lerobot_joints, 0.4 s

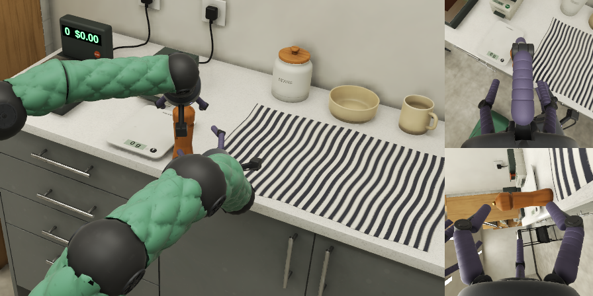R joints 8 39 35 62 104 44 92, 779 -68 1031, 71 69 -17, 24 -46 -85, 97. L joints -28 43 38 28 -67 61 106, 780 -12 1155, 68 34 -64, 68 -63 38, 89. Torso joints 245. Camera -376 -650 1914, 75 35 -56, 45 -89 5
{"right_j1.pos": 7.6, "right_j2.pos": 38.7, "right_j3.pos": 35.0, "right_j4.pos": 61.6, "right_j5.pos": 103.8, "right_j6.pos": 43.9, "right_j7.pos": 92.2, "right_grip.pos": 95, "left_j1.pos": -28.5, "left_j2.pos": 42.9, "left_j3.pos": 37.7, "left_j4.pos": 28.1, "left_j5.pos": -66.7, "left_j6.pos": 61.2, "left_j7.pos": 106.3, "left_grip.pos": 87, "t1.pos": 245.0}

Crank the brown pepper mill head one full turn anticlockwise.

{"done": true}
